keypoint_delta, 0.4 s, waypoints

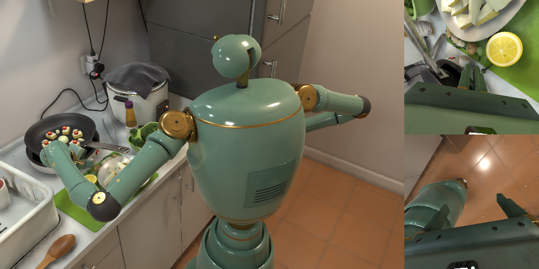R 391 1158 1252, 0 100 0, 91 0 41, 110. L -437 950 1024, 13 78 61, -45 60 -66, 9. Base. Camera 1869, 1 61 79, 100 -1 0

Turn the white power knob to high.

R500500500 L506518512498503497502497503 B500500500
